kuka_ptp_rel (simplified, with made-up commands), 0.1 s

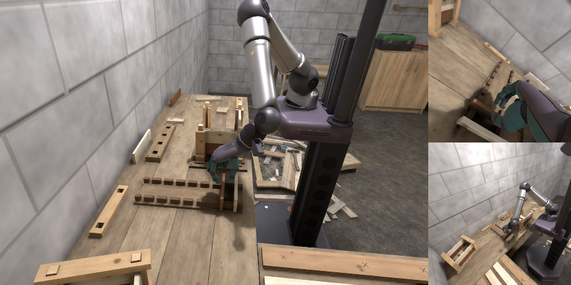R joints -30 48 46 108 -90 62 129, 344 389 87, 0 0 -100, 100 0 0, 19, tips 15 29 124, 23 64 125, 6 64 125, -10 40 66, -21 39 59. Torso joints 719. Base. Camera 326 1038 606, 7 -86 -51, -100 -9 3

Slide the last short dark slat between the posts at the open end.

PTP_REL {A1 -0.44, A2 0.94, A3 -0.71, A4 -0.09, A5 -0.99, A6 -0.23, A7 0.97}
GRIP(18.9)
